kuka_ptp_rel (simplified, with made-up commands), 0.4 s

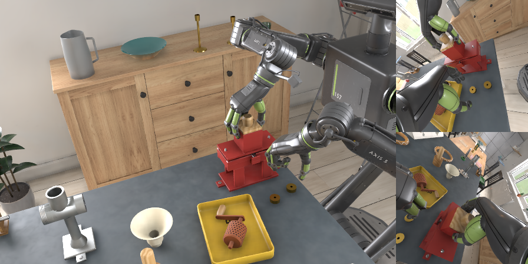R joints 111 8 -84 91 74 -94 81, 483 59 169, 0 -1 -100, 100 0 0, 52, tips 15 11 124, 24 78 125, 6 79 125, -10 43 56, -22 42 51. L joints 84 61 -59 109 104 -78 -13, 439 208 122, 1 0 -100, -47 88 -1, 56, tips 15 -11 124, 24 -82 125, 6 -83 125, -10 -40 66, -22 -39 59. Torso joints 323. Base. Camera 870 861 779, -24 -79 -56, -93 35 -8

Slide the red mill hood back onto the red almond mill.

R: PTP_REL {A1 -0.91, A2 0.22, A3 -0.55, A4 0.90, A5 -0.82, A6 0.46, A7 0.76}
R: GRIP(37.6)
L: PTP_REL {A1 -0.01, A2 -0.03, A3 -0.01, A4 -0.05, A5 -0.01, A6 0.00, A7 -0.03}
